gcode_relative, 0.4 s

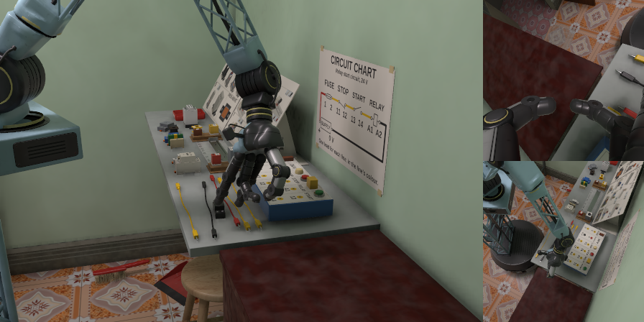R 436 -455 110, -32 -43 -85, -6 90 -44, 20, tips 0 -23 158, 30 125 157, 0 20 160, -30 125 157. Camera -226 -1225 565, 58 74 -34, 79 -62 0

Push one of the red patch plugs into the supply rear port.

G91 G1 X-0.8 Y-0.3 Z-11.8 A0.0 B0.0 C0.0 S19.8
